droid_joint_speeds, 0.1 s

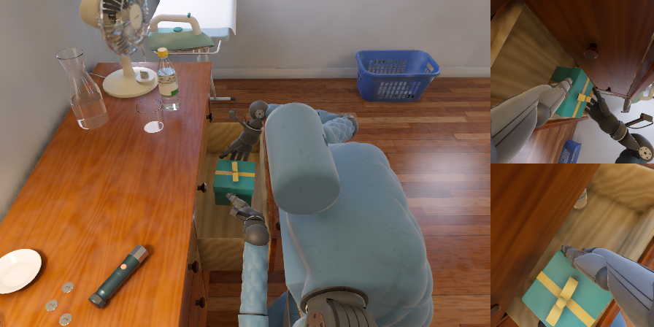R joints -41 44 64 131 89 -82 91, 346 -442 274, 26 80 -54, 19 -59 -79, 16, tips 71 88 86, 30 116 116, 6 125 123, -19 117 118. L joints 45 -6 -84 106 13 -38 157, 292 -316 312, -28 -92 26, -50 37 78, 27, tips 58 -103 74, 33 -141 99, 6 -153 101, -22 -146 95. Torso joints 110. Camera 312 503 1184, 0 -73 -69, -100 1 0

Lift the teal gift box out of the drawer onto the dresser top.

[0.10, 0.01, -0.13, -0.07, -0.06, -0.04, 0.01, 0.86, 0.000, 0.000, 0.000, 0.000, 0.000, 0.000, 0.000, -0.013, 0.002, 0.000, 0.000, 0.000, 0.01, 0.02, -0.01, -0.06, 0.05, 0.08, -0.01, 0.74, 0.000, 0.000, 0.000, 0.000, 0.000, 0.000, 0.000, 0.000, 0.000, 0.000, 0.000, 0.000, 0.063]
